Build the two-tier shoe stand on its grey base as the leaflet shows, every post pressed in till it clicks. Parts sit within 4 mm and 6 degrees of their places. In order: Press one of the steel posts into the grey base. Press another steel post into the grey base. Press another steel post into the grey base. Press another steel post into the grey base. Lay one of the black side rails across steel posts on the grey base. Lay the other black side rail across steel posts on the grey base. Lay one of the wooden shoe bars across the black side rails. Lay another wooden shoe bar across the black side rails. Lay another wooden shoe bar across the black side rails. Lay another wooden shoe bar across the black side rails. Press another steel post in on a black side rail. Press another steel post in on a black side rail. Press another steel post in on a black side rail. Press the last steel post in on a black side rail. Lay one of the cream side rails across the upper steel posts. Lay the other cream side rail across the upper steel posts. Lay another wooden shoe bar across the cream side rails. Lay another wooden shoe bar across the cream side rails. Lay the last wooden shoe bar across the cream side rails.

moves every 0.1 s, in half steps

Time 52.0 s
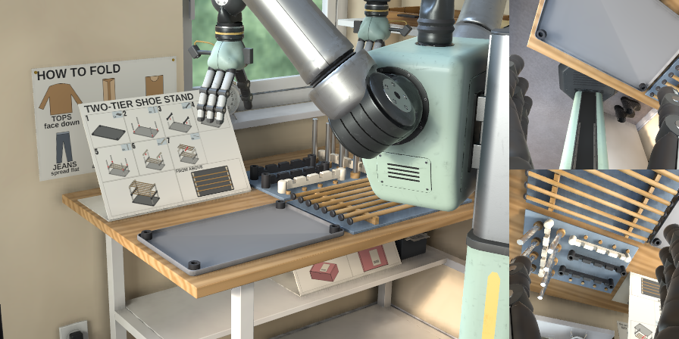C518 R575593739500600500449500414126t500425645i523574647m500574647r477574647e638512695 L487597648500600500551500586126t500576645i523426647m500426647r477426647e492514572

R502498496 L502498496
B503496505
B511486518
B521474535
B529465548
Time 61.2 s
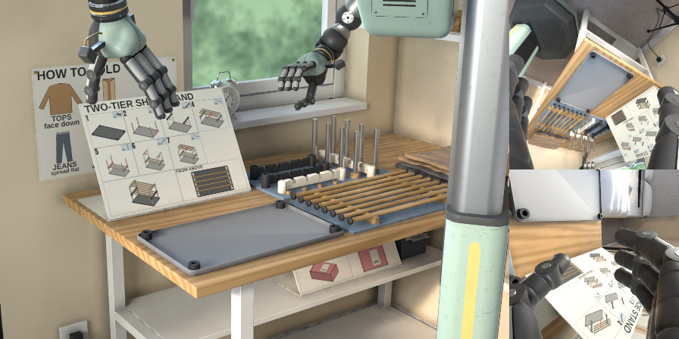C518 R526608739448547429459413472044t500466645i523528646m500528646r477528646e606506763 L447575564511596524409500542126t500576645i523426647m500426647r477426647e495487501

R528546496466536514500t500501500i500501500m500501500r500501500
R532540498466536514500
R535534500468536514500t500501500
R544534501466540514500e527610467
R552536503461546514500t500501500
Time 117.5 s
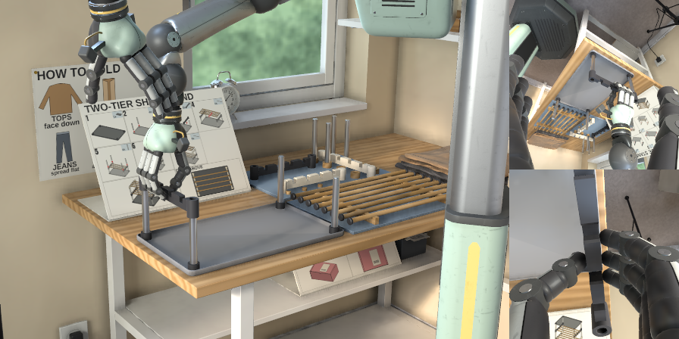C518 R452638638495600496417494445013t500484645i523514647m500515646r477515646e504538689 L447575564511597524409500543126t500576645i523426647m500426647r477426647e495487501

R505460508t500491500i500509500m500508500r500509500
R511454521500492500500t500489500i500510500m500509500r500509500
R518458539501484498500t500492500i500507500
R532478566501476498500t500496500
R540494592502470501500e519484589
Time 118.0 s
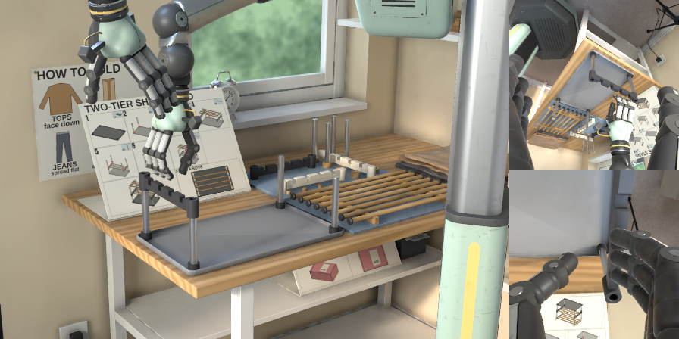C518 R457630648496600496426494433032t500474645i523524647m500524647r477524646e504534701 L447575564511596524410500543126t500576645i523426647m500426647r477426647e495487501

R548506603502468501500
R549510602501468498500
R547514601501470498500
R545514600500470500500
R546516602502470501500
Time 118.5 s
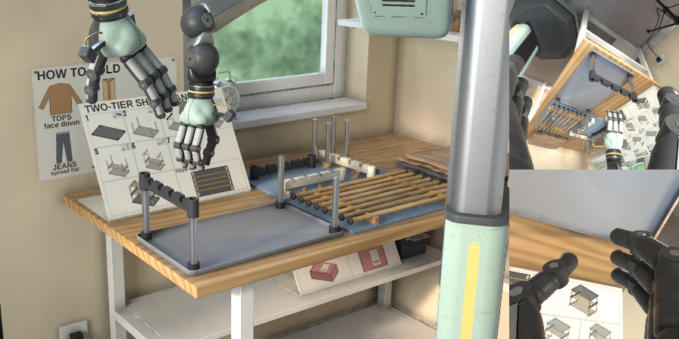C518 R470633675497600496448495415032t500474645i523524647m500524647r477524646e515531726 L447575564511597524410500543126t500576645i523426647m500426647r477426647e495487501

R547516601503472499500e548484568
R548516603501472498500e548482564
R548516603500470500500e553484563
R549516602502470501500
R545514600503472499500
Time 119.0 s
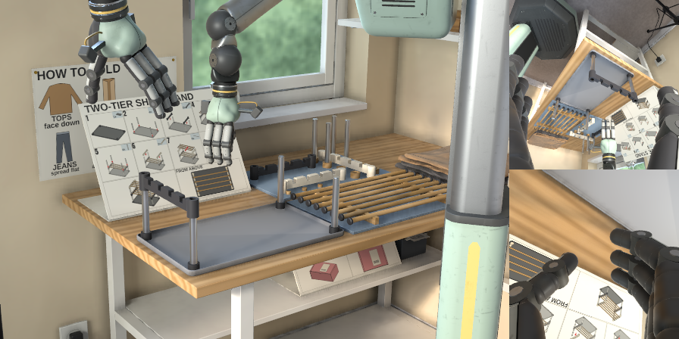C518 R482638703498600497473496404032t500474645i523524647m500524647r477525646e530527744 L447575565511597524410500543126t500576645i523426647m500426647r477426647e495487501

R547516601501472498500
R547516601500470500500
R547516601502470501500
R547516601502470501500e547482531
R547516601502470501500
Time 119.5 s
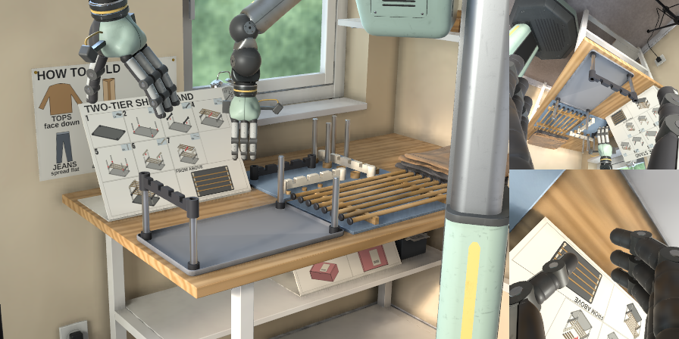C518 R495642730499600498500498400032t500474645i523524647m500524647r477525646e546523755 L447575565511597524410500543126t500576645i523426647m500426647r477426647e495487501

R544516601502472501500
R547516601503472499500
R546516598503470499500
R545516600502470501500
R547518601502470501500
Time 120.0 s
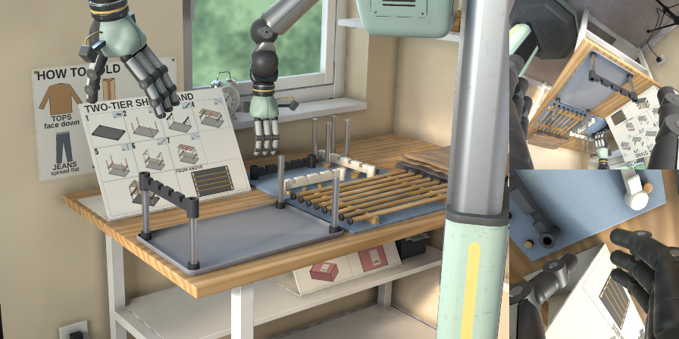C518 R507647757499600499527499404032t500474645i523524647m500524647r477525646e558521760 L447575565511597524410500543126t500576645i523426647m500426647r477426647e495487501

R548520599502470501500e519498507
R544522597502470501500e510506503
R540526592502470501500e510518499
R539532582503470499500e503528495
R527532556503476499500
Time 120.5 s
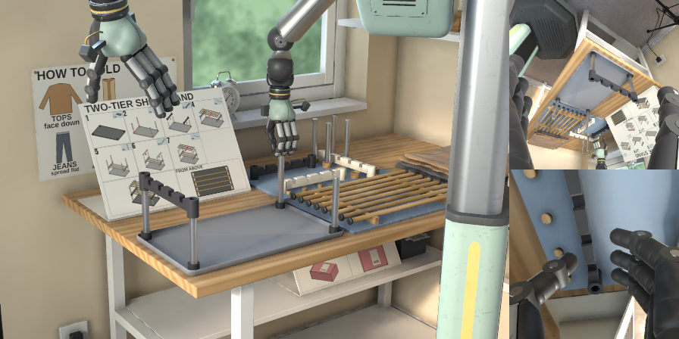C518 R518655781500600500553500415032t500474645i523524647m500524647r477525646e563524761 L447575565511597524410500543126t500576645i523426647m500426647r477426647e495487501

R515528530502484501500
R505514510502492501500
R505504503
hold
hold
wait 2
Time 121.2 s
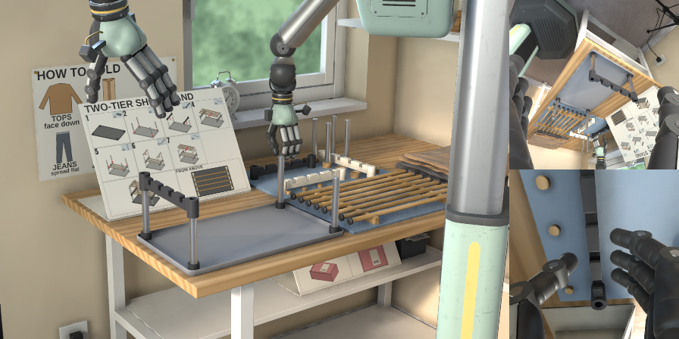C518 R520658784500600501557501418032t500474645i523524647m500524647r477525646e562527760 L447575565511597524410500543126t500576645i523426647m500426647r477426647e495487501

R499520497t500503500i500496500m500496500r500497500
R499542497t500505500i500495500m500495500r500496500
R501546498500498500500i500495500m500495500r500496500
R501534498t500505500i500495500m500495500r500496500
R503520499t500505500i500495500m500495500r500496500
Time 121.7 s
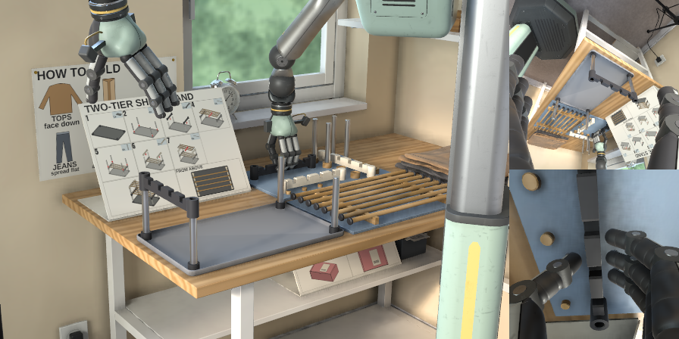C518 R519667784500600500558500419023t500479645i523519647m500519647r477521646e557534757 L447575565511597524410500543126t500576645i523426647m500426647r477426647e495487501

Rt500505500i500495500m500495500r500496500
Rt500505500i500495500m500495500r500496500
Rt500505500i500494500m500495500r500496500
Rt500505500i500494500m500495500r500496500
R501498498t500499500i500499500m500499500r500496500
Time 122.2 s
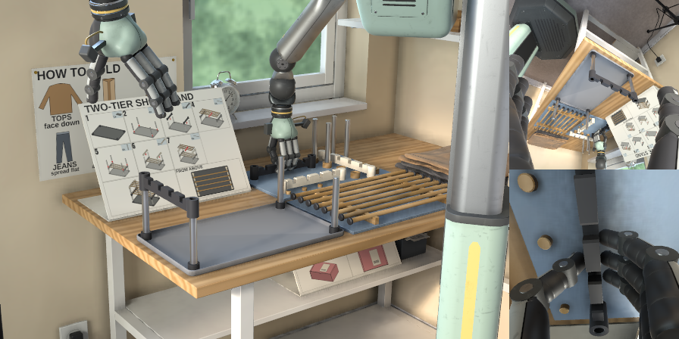C518 R519668784500600501558501419011t500484645i523513647m500513647r477515646e557535756 L447575565511597524410500543126t500576645i523426647m500426647r477426647e495487501

Rr500496500
Rr500496500
R501494498r500498500
R501478498t500513495i500492497m500493497r500496498
R503458499500502500500t500525488i500486494m500487494r500490495
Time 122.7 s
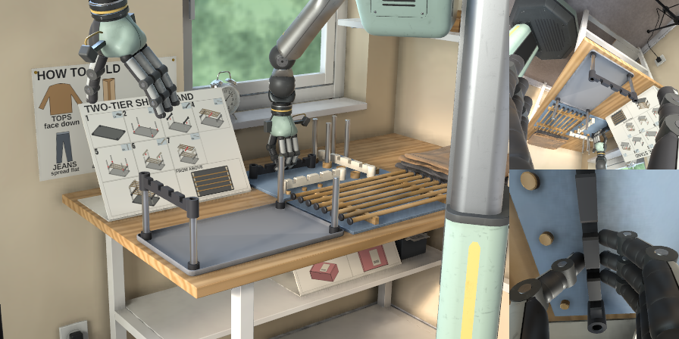C518 R519665784500600501558500419010t500484645i523512647m500512646r477512646e558533757 L447575565511597524410500543126t500576645i523426647m500426647r477426647e495487501

R502440497500512500500t500532482i500482492m500482492r500485493
R503430488500524500500
R507432474500532500500t500528484
R508438460500536500500
R509448447500538500500i500482492
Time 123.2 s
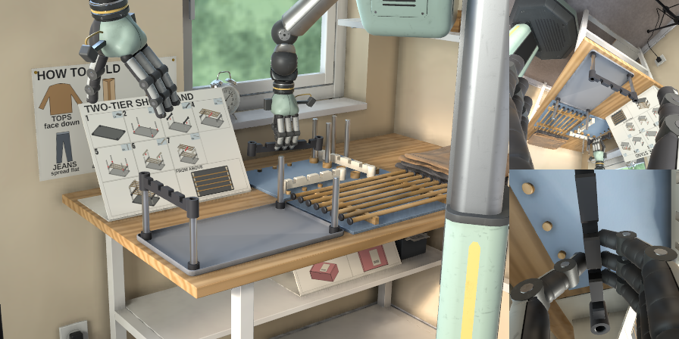C518 R520648777499600501535501406008t500486644i523511646m500511646r477512646e569522763 L447575565511597524410500543126t500576645i523426647m500426647r477426647e495487501

R509458435498538499500e525476508
R510468425498538499500
R511474416500538500500
R514478410500538500500
R514478408499538502500
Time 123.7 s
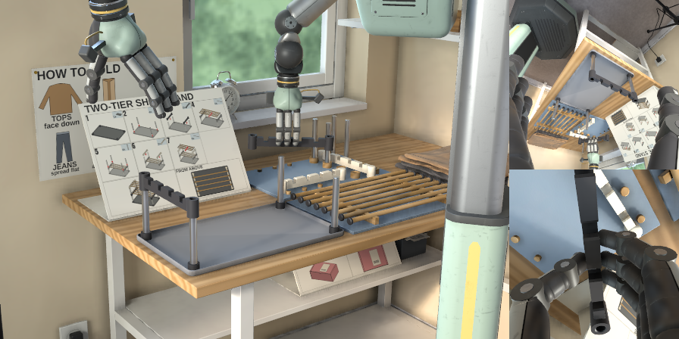C518 R522641755500600501500501400008t500486644i523511646m500511646r477512646e576518764 L447575565511597524410500543126t500576645i523426647m500426647r477426647e495487501

R515480409498538499500
R514480408498538499500
R512482409500538500500e485504498
R512480409500538500500e478502498
R513480408498538499500e472504497
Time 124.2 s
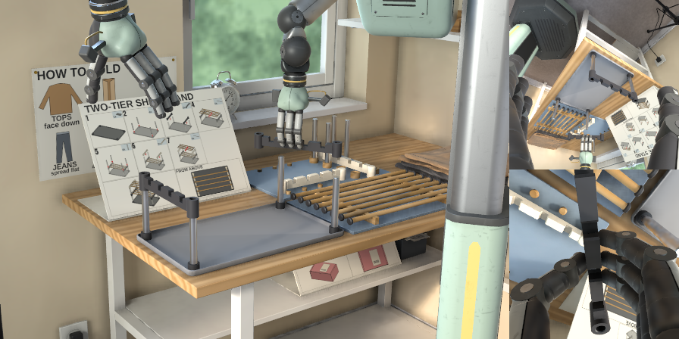C518 R525636731500600501465501406008t500486644i523511646m500511646r477512646e575519764 L447575565511597524410500543126t500576645i523426647m500426647r477426647e495487501

R514480408498538499500
R514482410500538500500
R514482410500538500500r500484493
R514482410500538500500
R514484410498538499500
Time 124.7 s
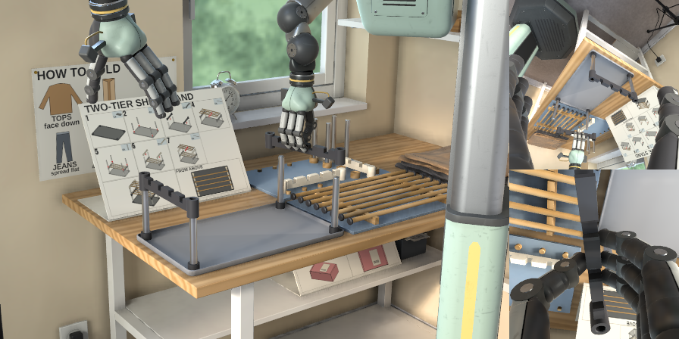C518 R528631706500600501435500424008t500486644i523511646m500511646r477512646e564523762 L447575565511597524410500543126t500576645i523426647m500426647r477426647e495487501

R513488417498536499500e435520477
R511492427500534500500
R508500451500526500500
R507506474500518500500
R504506489
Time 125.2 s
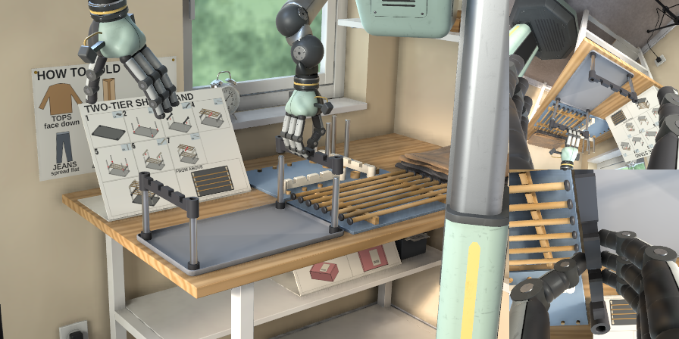C518 R530631692500600501418500442008t500486644i523511646m500511646r477512646e551529756 L447575565511597524410500543126t500576645i523426647m500426647r477426647e495487501

hold
hold
hold
R502500501495502504500
R503504502491502507500
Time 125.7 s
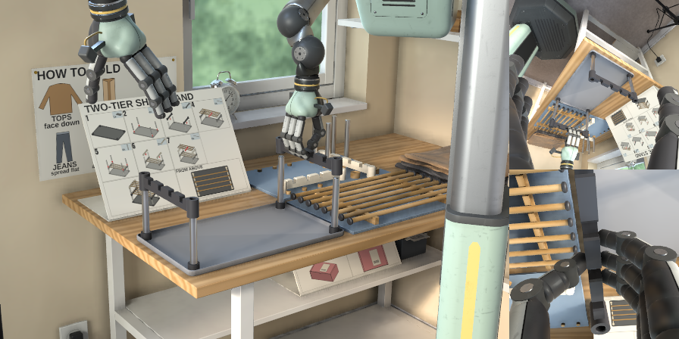C518 R530632692498600499418498443008t500486644i523511646m500511646r477512646e552529756 L447575565511597524410500543126t500576645i523426647m500426647r477426647e495487501

R505508503490502508500
R505512503490502508500
R503518502
R502520501
R500520500
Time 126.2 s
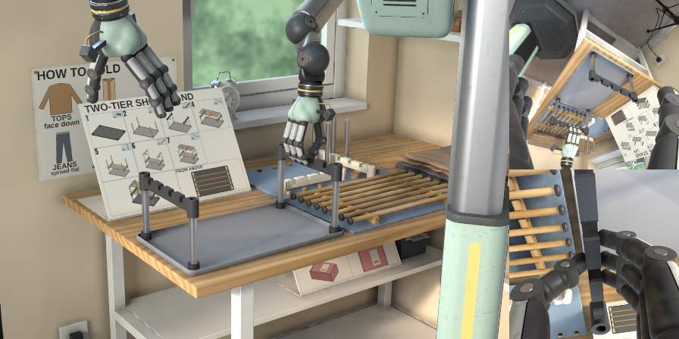C518 R530636693494600494418492444008t500486644i523511646m500511646r477512646e560530759 L447575565511597524410500543126t500576645i523426647m500426647r477426647e495487501

R502518501
R503510502
hold
Rt500527485r500484492
hold
R502500501t500521490i500486494m500487494r500487494
R502498501t500507497i500495498m500495498r500496498
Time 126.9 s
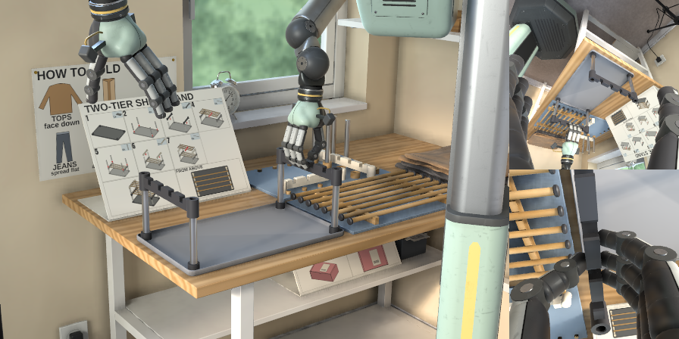C518 R530638693494600494418492444008t500486644i523511646m500511646r477512646e560531758 L447575565511597524410500543126t500576645i523426647m500426647r477426647e495487501

Rt500499500i500501500m500501500r500500501
Rr500501500
Ri500501500m500501500
Rt500499500r500501500
R503496499t500497500i500503500m500503500r500503500
R503480502t500492500i500509500m500508500r500508500
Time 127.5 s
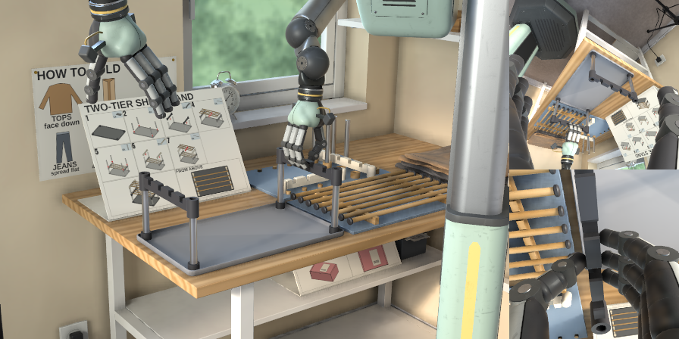C518 R530638693494600494418492444013t500483644i523514647m500514647r477514647e560531759 L447575565511597524410500543126t500576645i523426647m500426647r477426647e495487501

R503464502t500491500i500510499m500509500r500509500
R505460503499496502500t500494501i500507500r500507500
R508464507499490502500i500503500r500503500
R512474519497478501500m500501500
R520486533495470501500
